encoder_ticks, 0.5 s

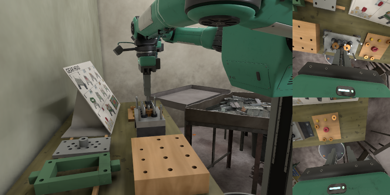R joints 108 67 -95 131 -77 94 -116, 421 -289 1048, 1 1 -100, 0 -100 -1, 36. L joints 99 20 -94 105 -83 86 -99, 507 0 995, 0 0 -100, -6 -100 0, 10. Torso joints 610. Camera 617 655 1141, -16 -96 -24, -99 17 -4
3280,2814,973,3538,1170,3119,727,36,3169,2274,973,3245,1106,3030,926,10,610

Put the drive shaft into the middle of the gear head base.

3280,2814,973,3538,1170,3119,727,36,3162,2273,968,3244,1098,3025,925,0,610
